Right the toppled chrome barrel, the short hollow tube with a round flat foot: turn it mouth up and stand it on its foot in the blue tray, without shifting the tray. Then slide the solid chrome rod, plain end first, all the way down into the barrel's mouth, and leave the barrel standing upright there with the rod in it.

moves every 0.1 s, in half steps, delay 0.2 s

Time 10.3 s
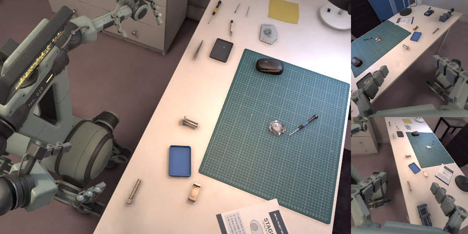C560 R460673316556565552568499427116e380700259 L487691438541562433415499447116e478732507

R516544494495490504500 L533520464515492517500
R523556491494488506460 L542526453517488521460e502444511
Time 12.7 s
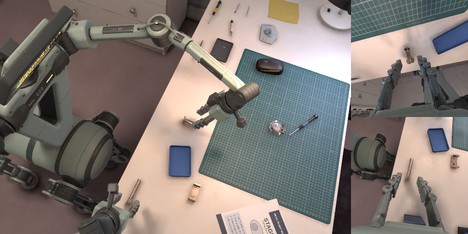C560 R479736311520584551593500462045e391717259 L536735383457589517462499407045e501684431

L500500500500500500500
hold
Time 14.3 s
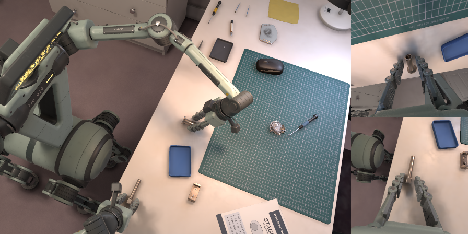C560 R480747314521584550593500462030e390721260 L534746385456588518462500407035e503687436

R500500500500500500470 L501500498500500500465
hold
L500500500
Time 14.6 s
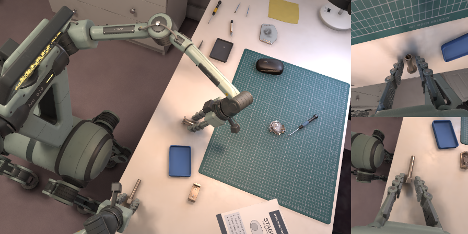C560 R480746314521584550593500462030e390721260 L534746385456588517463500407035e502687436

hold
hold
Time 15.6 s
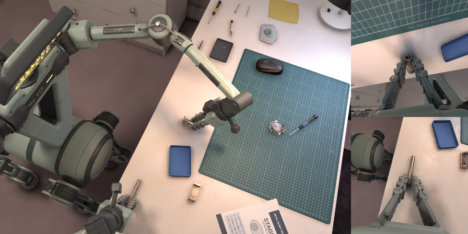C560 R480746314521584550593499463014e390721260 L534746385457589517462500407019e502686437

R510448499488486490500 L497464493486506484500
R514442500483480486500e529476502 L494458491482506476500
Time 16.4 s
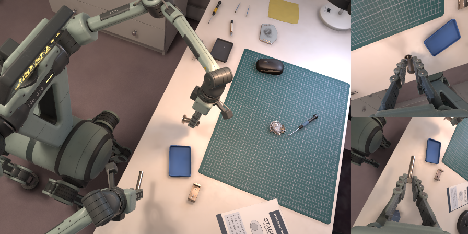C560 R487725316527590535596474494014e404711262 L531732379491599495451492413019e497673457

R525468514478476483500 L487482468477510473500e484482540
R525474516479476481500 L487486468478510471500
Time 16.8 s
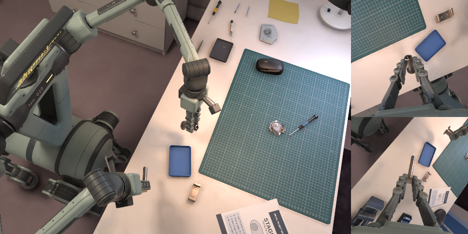C560 R492717319533591525591462517014e411707264 L529728372512597479443489419019e493669465

R522484517479476481500 L487496465478510471500
R521488519479476481500 L486500467478510471500
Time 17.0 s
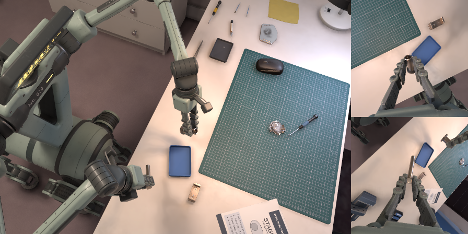C560 R495715320537590522586458528014e413706266 L527727368522593469439488421019e492669469

R521490519479476481500 L486504467478508471500
R520492518479476481500 L486506470477508473500
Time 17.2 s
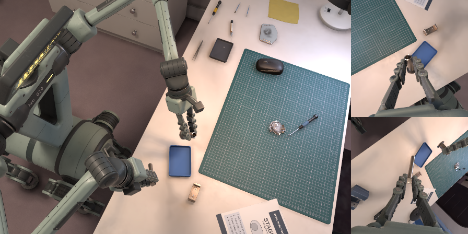C560 R497714323542589518580455540014e415705267 L526727364531587461435489425019e491669471

R515496517480476482500 L485508471478510471500
R514500519480476482500 L486514474478510471500
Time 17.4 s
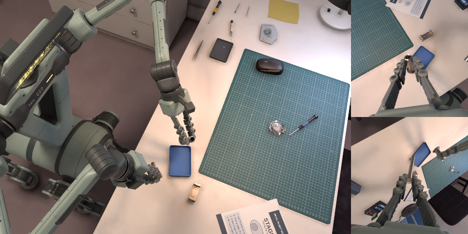C560 R499713324546587515572453551014e417704267 L524727360539579453432490428019e491670473

R512502518480476482500 L486518477478510471500
R509502515480476482500 L487520480478510471500
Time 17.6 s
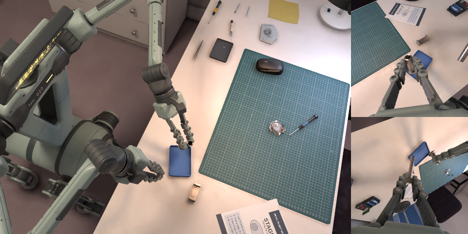C560 R501713327551585513564453560014e417704268 L523729358545571445428492431019e491671475

R506504516481478485500 L488522482478510471500
R504504512486484489500 L489522488477510473500e518562512
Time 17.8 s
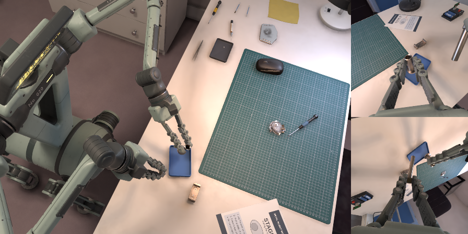C560 R502713328555582511555454570014e417705268 L521731355550561438425495434019e493675476

R503502507491490492500 L491520492479508474500e517564514
R501500503 L492516495484506480500e514556511
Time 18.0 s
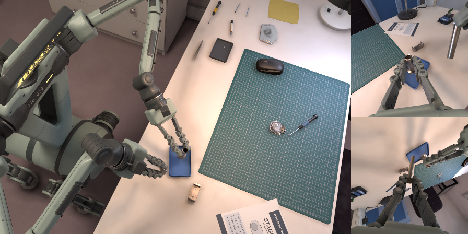C560 R502714330559580510548456576014e417705268 L520734354553550432422497437019e495682478

L495510497490504486500e508540505
L498504499495502492500
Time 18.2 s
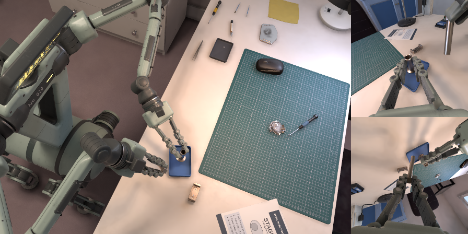C560 R503714330560580509546456577014e417705267 L519736353555541428421499439019e497688479

hold
hold
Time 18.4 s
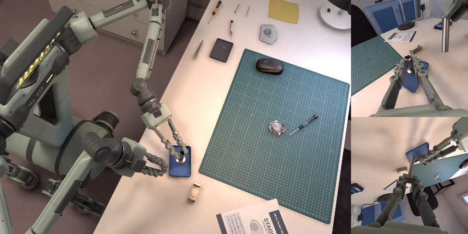C560 R503714330560580510546456577014e417706267 L518737353556538426420501440019e497691479

L500506500
L500512500
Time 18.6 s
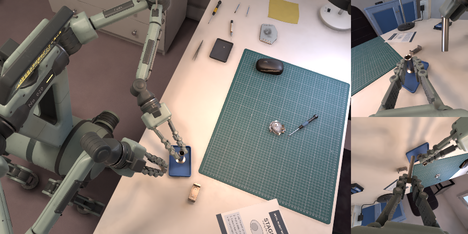C560 R503714330560580510546456577014e417705268 L518737353556538426420501440019e497691479

L500516500
L500516500
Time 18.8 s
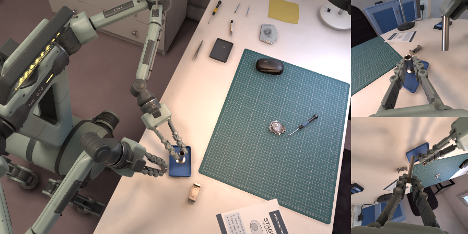C560 R503714330560580510546456577014e417705268 L518738353556538426420501440019e498692479

L500514500
L502510501500500500514
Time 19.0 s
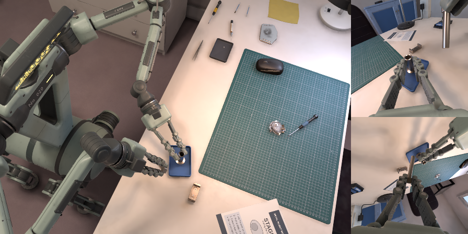C560 R503714330560580510546456577014e417705268 L518740353556538426420501440019e498693479

hold
hold
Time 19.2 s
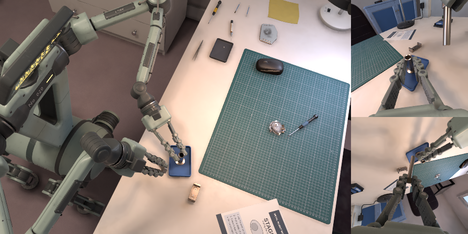C560 R503714330560580510546456577014e417705268 L519741353556538426420501440019e498694479

hold
hold
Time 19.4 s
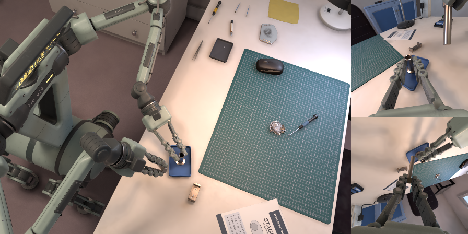C560 R503714330560580510546456577014e417705268 L519741353556538426420501440020e498695479

hold
hold
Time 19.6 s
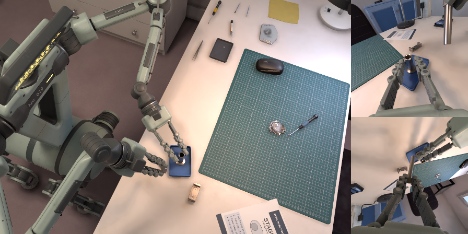C560 R503714330560580510546456577014e417705268 L519741353556538426420501440033e498695479

hold
R502498504497496498500 L494492506498500499512
R509496508492490495500 L487484516
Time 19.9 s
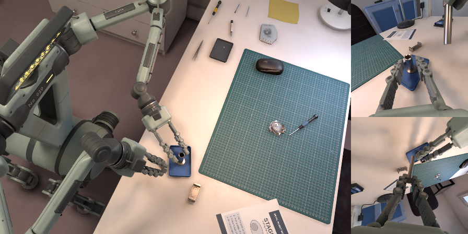C560 R503714330560580510546456577014e417705268 L519741353556538426420501440033e498695479

R517492518488486490500 L480474530502500501500e481478529
R521488523483482486500 L476464541503500502500e471464541
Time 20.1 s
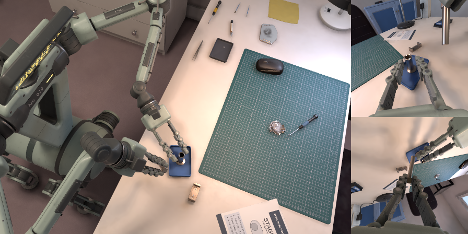C560 R503714331561579509542458580014e418705268 L517739355556537426420501440033e497694481

R523488527480478482500 L481458552508500505500
R525490531480476482500 L492458559514500511500
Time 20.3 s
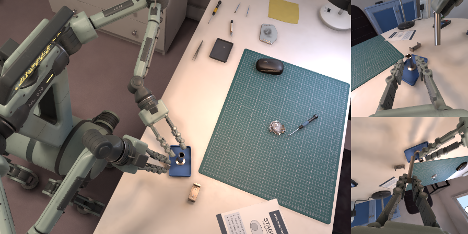C560 R506712334564576509535461585014e420705269 L515736359556538426420501440037e494690485

R526494529480476482500 L509458568519500515500
R525496531479476481500 L521458574521500516500e435456560
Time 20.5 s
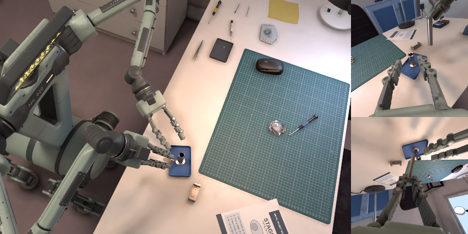C560 R509712337568573509524466591014e422705270 L514731366554544429420501440045e489686492

R522500529479476481500 L528460571521500516500
R519504526478476483500 L528464563519500515500
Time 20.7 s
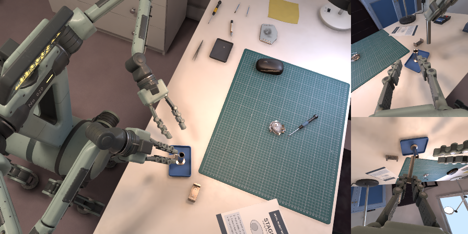C560 R511711340572568510514472595014e423705271 L515727374551553432420501440045e482681499

R517508525479476484500 L522474547514500511500
R514510526480476482500 L514482530509500508500
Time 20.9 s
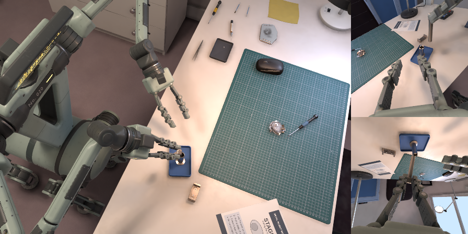C560 R514711343576564511503480598014e424706271 L518723381548560436420500440045e476680504

R509514523480476482500 L507492514
R505514518482478484500
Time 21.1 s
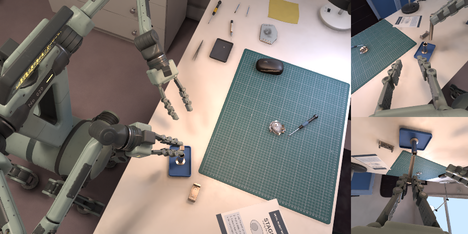C560 R515713346579560513493487599014e425707271 L520721384546564438420500440045e475680506

R502512511486484489500
R500510507492490495500
